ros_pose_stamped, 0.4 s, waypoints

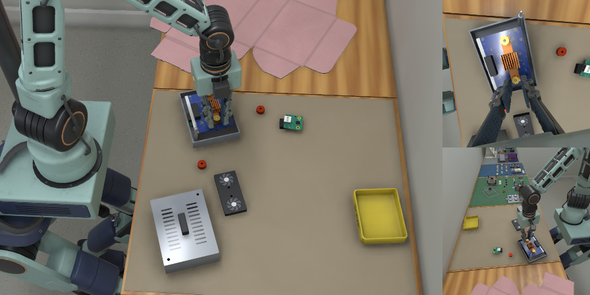R 349 133 61, 0 0 -100, 95 32 0, 21. Base. Camera 417 -712 1176, -4 56 -82, 100 6 -1
pose: {position: {x: 0.3486, y: 0.1332, z: 0.0614}, orientation: {x: 0.582, y: 0.813, z: 0.001, w: 0.000}}
gripper: {position: 0.0213}
base: {forward: 0.0000, left: 0.0000, turn_left: 0.000}

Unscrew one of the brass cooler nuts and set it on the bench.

pose: {position: {x: 0.3427, y: 0.1335, z: 0.0614}, orientation: {x: 0.864, y: 0.503, z: 0.002, w: 0.001}}
gripper: {position: 0.0003}
base: {forward: -0.0001, left: 0.0000, turn_left: 0.000}
